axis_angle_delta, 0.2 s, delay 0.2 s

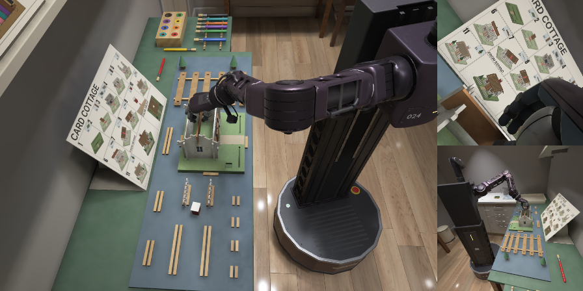R -91 -581 166, -25 -8 -96, -24 -96 15, 15, tips 12 25 105, 20 53 105, 5 52 105, -9 34 55, -18 33 50. Base. Camera 558 -627 877, -60 9 -80, 21 98 -5

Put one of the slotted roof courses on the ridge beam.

position: 0.0 0.1 4.0; gripper: 1.4; thumb: 0.0 0.0 0.0; index: 0.0 0.0 0.0; middle: 0.0 0.0 0.0; ring: 0.0 0.0 0.0; little: 0.0 0.0 0.0
base: 0.0 0.0 0.0
